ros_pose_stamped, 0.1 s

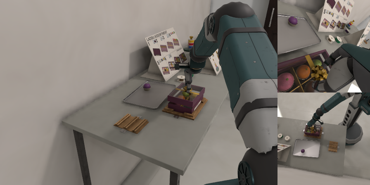R -100 -720 101, 2 -1 -100, -27 -96 1, 23, tips 15 20 124, 15 71 126, 6 45 63. Base. Camera 288 174 548, -15 -89 -44, -98 18 -3
pose: {position: {x: -0.1001, y: -0.7204, z: 0.1010}, orientation: {x: 0.991, y: -0.136, z: 0.011, w: 0.004}}
gripper: {position: 0.0230}
thumb: {thumb_x: 0.0150, thumb_y: 0.0200, thumb_z: 0.1243}
index: {index_x: 0.0151, index_y: 0.0714, index_z: 0.1256}
middle: {middle_x: 0.0063, middle_y: 0.0446, middle_z: 0.0626}
base: {forward: 0.0000, left: 0.0000, turn_left: 0.000}

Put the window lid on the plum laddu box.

pose: {position: {x: -0.1001, y: -0.7206, z: 0.0879}, orientation: {x: 0.990, y: -0.138, z: 0.011, w: 0.005}}
gripper: {position: 0.0081}
thumb: {thumb_x: 0.0164, thumb_y: 0.0331, thumb_z: 0.1221}
index: {index_x: 0.0161, index_y: 0.0580, index_z: 0.1225}
middle: {middle_x: 0.0063, middle_y: 0.0447, middle_z: 0.0625}
base: {forward: -0.0002, left: 0.0000, turn_left: 0.000}
